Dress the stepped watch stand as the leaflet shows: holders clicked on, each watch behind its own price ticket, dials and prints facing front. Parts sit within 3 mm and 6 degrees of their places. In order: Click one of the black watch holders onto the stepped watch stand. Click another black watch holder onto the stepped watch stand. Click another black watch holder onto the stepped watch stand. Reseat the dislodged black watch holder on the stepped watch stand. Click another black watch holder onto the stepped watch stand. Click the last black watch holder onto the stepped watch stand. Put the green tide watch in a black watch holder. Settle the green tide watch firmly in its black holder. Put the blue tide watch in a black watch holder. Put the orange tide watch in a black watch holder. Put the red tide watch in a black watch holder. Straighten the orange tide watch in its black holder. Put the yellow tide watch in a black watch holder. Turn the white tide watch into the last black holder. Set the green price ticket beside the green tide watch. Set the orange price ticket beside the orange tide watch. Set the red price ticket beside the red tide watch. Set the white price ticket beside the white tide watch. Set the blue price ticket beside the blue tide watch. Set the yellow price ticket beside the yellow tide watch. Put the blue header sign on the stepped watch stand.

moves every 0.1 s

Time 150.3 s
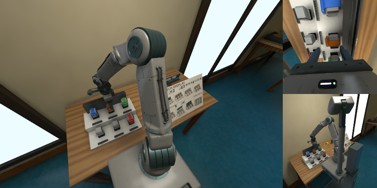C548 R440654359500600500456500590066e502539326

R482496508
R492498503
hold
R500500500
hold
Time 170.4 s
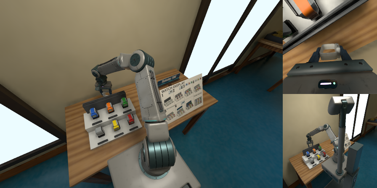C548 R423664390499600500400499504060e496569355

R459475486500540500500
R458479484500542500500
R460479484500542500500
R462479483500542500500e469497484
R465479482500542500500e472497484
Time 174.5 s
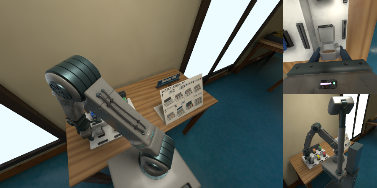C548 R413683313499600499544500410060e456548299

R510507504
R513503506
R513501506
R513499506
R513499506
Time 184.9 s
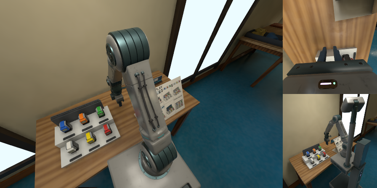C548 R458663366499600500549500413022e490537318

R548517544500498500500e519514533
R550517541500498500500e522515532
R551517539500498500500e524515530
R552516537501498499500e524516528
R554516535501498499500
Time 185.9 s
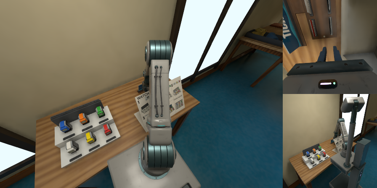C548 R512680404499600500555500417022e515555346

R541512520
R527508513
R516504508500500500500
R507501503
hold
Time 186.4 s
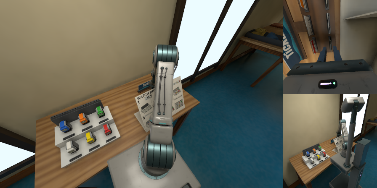C548 R525683411500600500556500417022e522560351

hold
hold
hold
R499509499
R499517498501500500500
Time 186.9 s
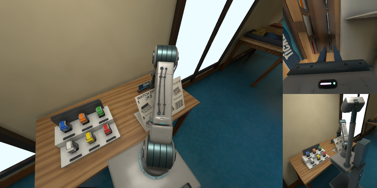C548 R525686411500600501556500417022e522561351

R499524497
R500524499
R500518500
R500510500
R500503500
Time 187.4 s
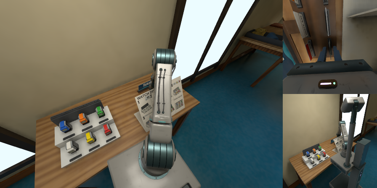C548 R525694410500600501556501417022e522566355

hold
hold
R500500500500500500478
hold
hold
hold
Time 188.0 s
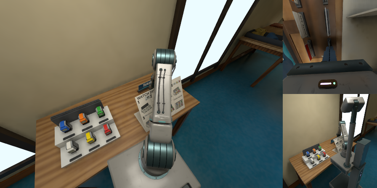C548 R525694410500600501556501417001e522566355

hold
hold
R499495500
R498487499
R495474497e500482487
R492462494
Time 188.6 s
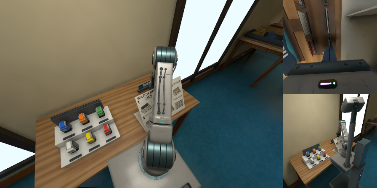C549 R524689410500600501556501417001e522563353

R488451491
R483443488500500499500
R480441486
R477444483
R472453478500501500500
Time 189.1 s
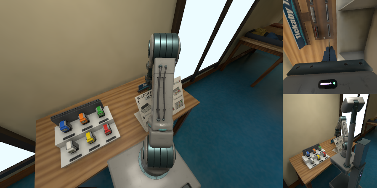C548 R514659402501600502556501417001e516545336

R464461474500501499500
R457473470
R452483466500501499500
R450491464500501499500
R448493463501501499500
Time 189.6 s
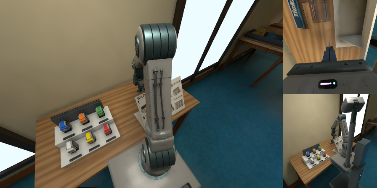C548 R491649385503600503555501416001e507534319

R448495462501501499500e486490477
R448496462500501499500
R448498462500501498500
R448500462
R447502462501500499500
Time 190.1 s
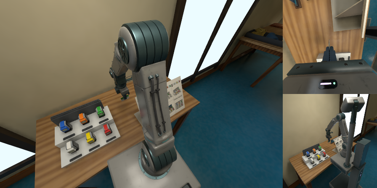C548 R465647365506600504553501415001e499530308

R448504462500501499500
R448504463500501499500
R448505463500501499500
R451510464501501499500
R455516467
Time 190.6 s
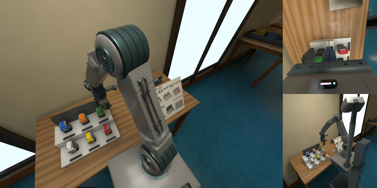C548 R441650347508600505552500415001e488532304

R463527473
R472534480500500500500
R483536488
R491531494500500500500e480515513
R498521498
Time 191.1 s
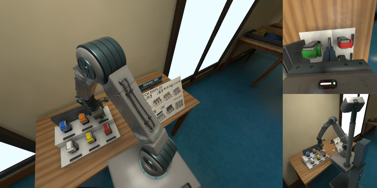C548 R429667337509599505552500414001e473539308

R500511500
R500504500
hold
hold
hold
hold
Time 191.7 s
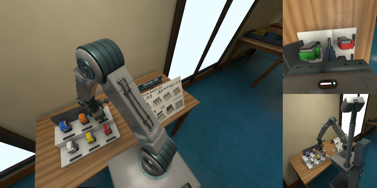C548 R429669337508599505552500414001e472541309

R501504500
R501508500501501500500
R501511500
R500510500
R498507499
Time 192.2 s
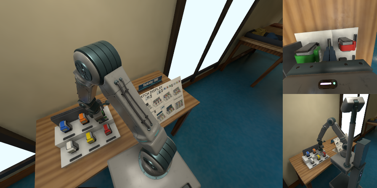C548 R429673338509599506551501414001e469543310

R496503498
R498502499497500504500
R501503501495500508500
R502504501496500507500
R501504501498500504500
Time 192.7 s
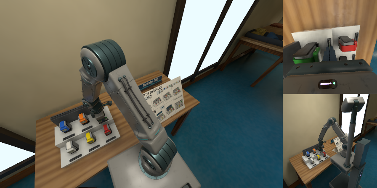C549 R428674337501600502551501414001e472543314

R500503500
hold
hold
R501502500500500500513
hold
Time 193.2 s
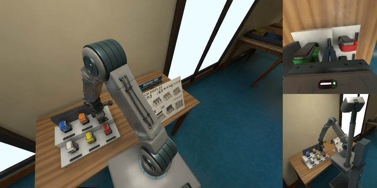C548 R429675337500600501551501414014e473543315

hold
hold
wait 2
R500494500
R500486500
R500472501
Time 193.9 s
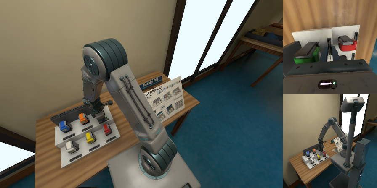C548 R429673337500600501551501414014e474542314

R503461503
R509454508
R517454513
R527466524
R537482532499499500508
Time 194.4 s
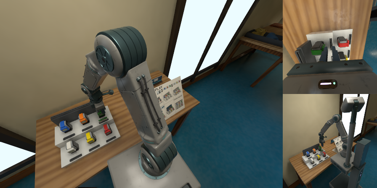C548 R435652343499600501551501414014e488533307

R544499539
R547508542e517503519
R549514543e516506524
R549515543500499499500e515508525
R549515543e515509526
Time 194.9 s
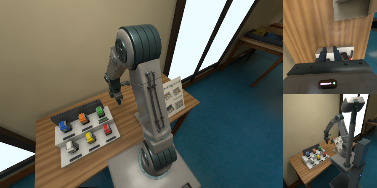C548 R458656365500600500552500415022e496534316

R548515543501499500500
R549515543
R550515543
R549515543500499500500
R549515543
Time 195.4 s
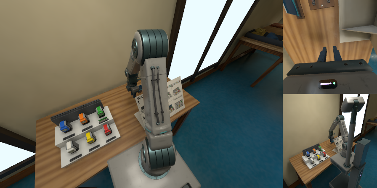C548 R483663387500600500554500416022e505541330

R549515543
R549515543e525523528
R548515543e526525528
R549515543500499499500e526527527
R549515543
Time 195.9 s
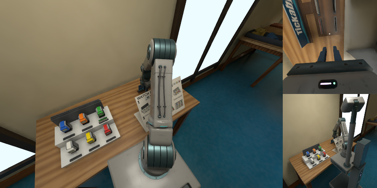C548 R507671410500600500554500416022e517553345

R549515543501499500500
R549515543
R549515543
R548515543500499500500
R547514542
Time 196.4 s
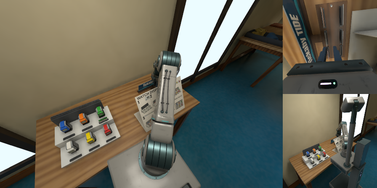C548 R532679432500600500555500417022e530572358

R543513538
R536511531
R524508522
R514504513
R506502506
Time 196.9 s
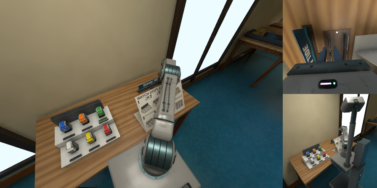C549 R548684446500600500556500417022e536593365

R502500502
hold
hold
hold
R499508500501499500500
R499517500
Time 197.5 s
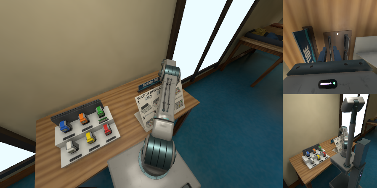C548 R548685447500600501556501417022e537594365

R499525500500499499500
R500525500
R500518500
R501509500
hold
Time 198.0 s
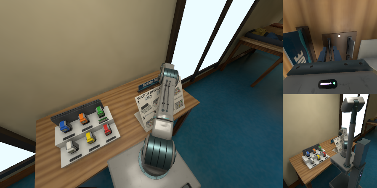C548 R548694447501600501557500418022e536600367

R500501500
R500500500500500500478
hold
hold
hold
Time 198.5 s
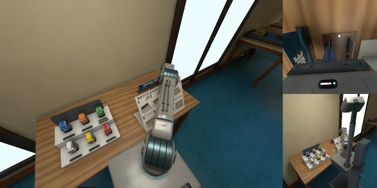C548 R548695447501600501557500418001e536600367

hold
hold
R500494500
R499486500
R497472498
R494460495e501467490
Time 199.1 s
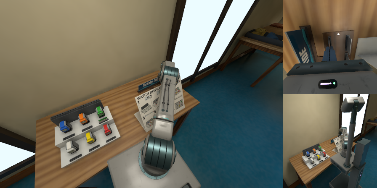C549 R548689447501600501557500418001e536596366

R487452488
R478451480
R466459472501500500500
R458469466
R453479461500501499500
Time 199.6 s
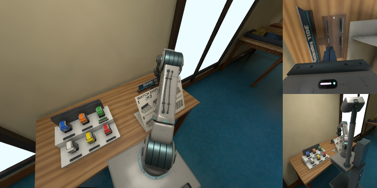C548 R535668436501600503557502418001e531569356

R450484458
R448488457
R449488457500501500500
R449488458e476470472
R449488457500501499500e477473472
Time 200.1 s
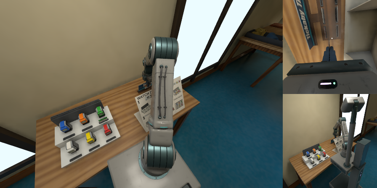C548 R507660412502600503555501417001e517550342

R449488457
R448488457500500499500
R449488458
R449488458500501499500
R449488458
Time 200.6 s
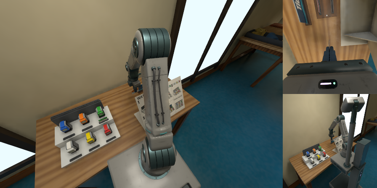C548 R481654389504600504554501416001e505539327

R448489458
R449489457500500500500
R449488458501501499500e485491476
R449488458
R449488458
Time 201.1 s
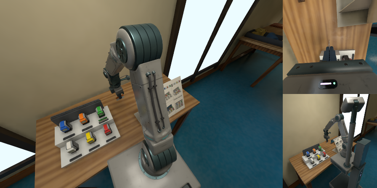C548 R458649369505600505554501416001e496533314

R449489458500501499500
R449489457
R449492457
R449495458500500500500
R449502458500501499500
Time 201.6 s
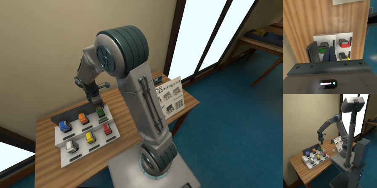C548 R432644347506600505553501415001e487532305

R449508458
R451517459
R454523463501500500500e465517502
R462532470
R471539477
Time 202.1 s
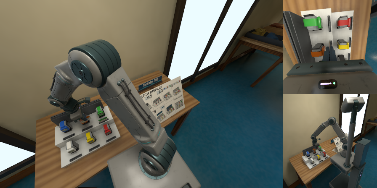C548 R408656325508599506552501414001e471540305

R483540486500500500500
R492534493
R498522498
R500512499
R500504500
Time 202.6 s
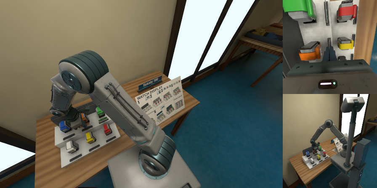C548 R404669322508599506552501414001e460547306

hold
hold
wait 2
R500504500500501500500
R499509501499501500500
R499511501
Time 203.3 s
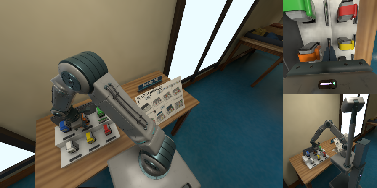C548 R404670323508600506551501414001e459548306

R499510501
R499506499
R497504498
R498504499498500504500
R501504500496500507500
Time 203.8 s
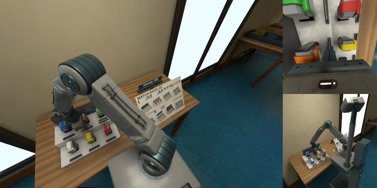C548 R404673322507600504551500414001e458550308

R501505501496500507500
R501504501498500504500
R501502501499500502500
hold
hold
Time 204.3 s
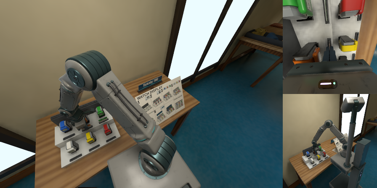C548 R404675323500600500551500414001e460549311

hold
R501502500500500500513
hold
R500501500
hold
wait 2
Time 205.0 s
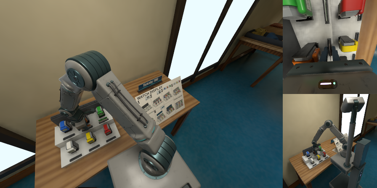C548 R404675323500600500551500414014e460549311

R500494500
R500487500
R501474500
R502463501500499500500e521483495
R506453505500496500500e529479495
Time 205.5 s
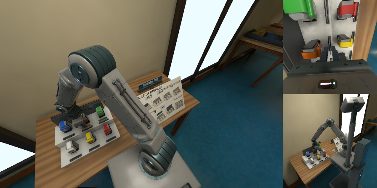C548 R404666323500600500552500414014e466545309

R512451511500491500500
R521460520500483500500
R531474527500475499500
R539491535500468499500
R544503539500464500508
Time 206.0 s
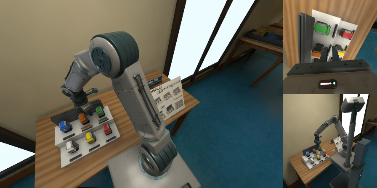C548 R418649336500600501581501442014e482536310

R546510541499462500500
R547513542500462499500e527502525
R547514542500461499500
R547514541500461500500
R547513541500461500500
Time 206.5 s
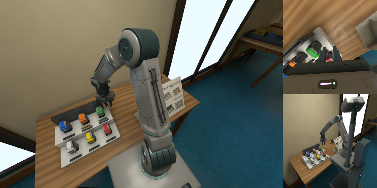C548 R442656358499600500600501506022e496537322

R546513541500461500500
R547514541500461500500
R547514541500461500500e536515526
R547514541500462500500e537518526
R546515541500462499500e537520525
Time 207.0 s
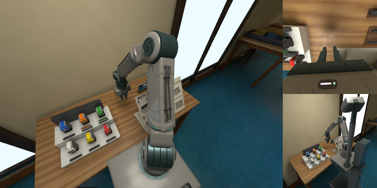C548 R465663379499600500574501567022e513544335

R546516541501462499500e537522524
R546517540501462500500
R546518540500462500500
R546520540500462500500
R545520539500462500500
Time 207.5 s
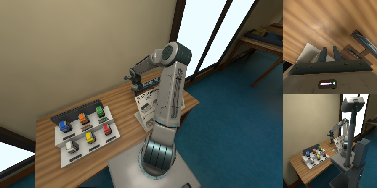C548 R488672400500600500516500599022e532557347

R546520539501462500500
R545519539501463500500
R544519538501464500500e532539513
R539517534500468500500
R533514528500473500500
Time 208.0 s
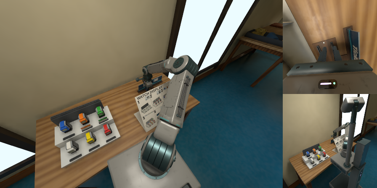C549 R510681419499600500457500590022e548576354

R522509519501481500500
R513506511501489499500
hold
hold
R500499500500499500500
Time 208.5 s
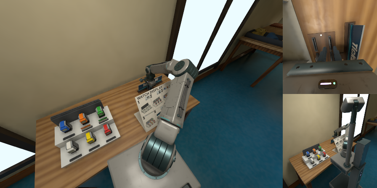C548 R515684424500600500445500583022e551582356

hold
R500500500500500500500
hold
hold
hold
R500508501
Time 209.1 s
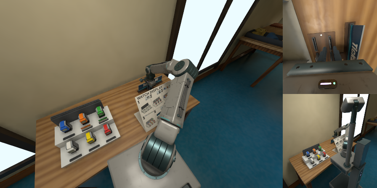C548 R515683424500600500444500583022e551582356

R499517502
R499524501
R499524501
R500518500501501501500
R500510500
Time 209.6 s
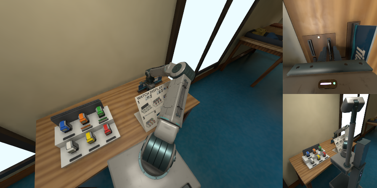C548 R515694424500600500444499583022e550587359

R500503499500500500500
R500501500
hold
R500500500500500500478
hold
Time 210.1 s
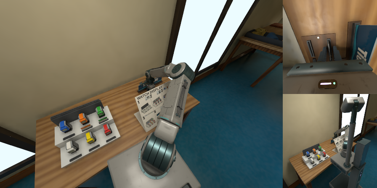C548 R515694424500600500444499583022e550588359

hold
hold
hold
hold
hold
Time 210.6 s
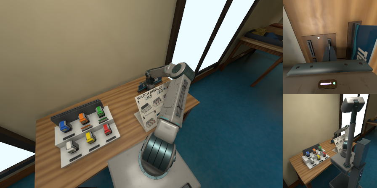C548 R515694424500600500444500583001e550588359

hold
R500494500
R498487499
R493477494e502485493
R485471487
R474470477500501501500
